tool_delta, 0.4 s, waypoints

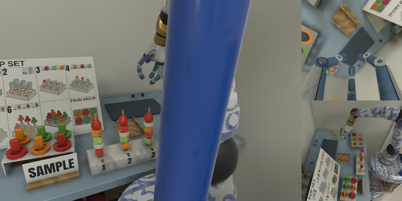R 4 233 770, -25 94 25, -55 -35 76, 32, tips 0 -24 147, 21 12 146, -21 12 146. Base. Camera 438, 2 40 92, 100 -5 0

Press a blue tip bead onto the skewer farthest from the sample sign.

R439573544480507547501t500500500i500500500m500500500
